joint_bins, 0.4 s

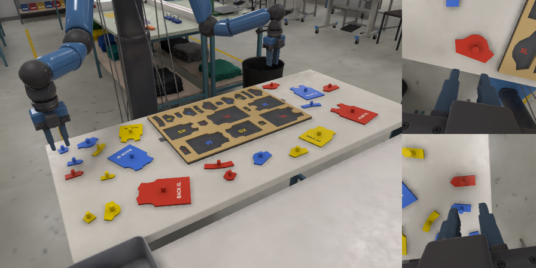R joints 34 32 66 0 -98 -34, 534 -518 120, 0 0 -100, 0 -100 0, 30. L joints 38 12 98 0 -109 -38, 410 477 119, 0 0 -100, 0 -100 0, 30. Torso joints 807. Base. Camera 1441 -561 630, -72 44 -53, 54 84 -4

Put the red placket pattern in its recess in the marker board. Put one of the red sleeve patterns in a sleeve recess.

128 128 127 128 129 128 80 128 128 127 128 129 128 80 99 128 128 128
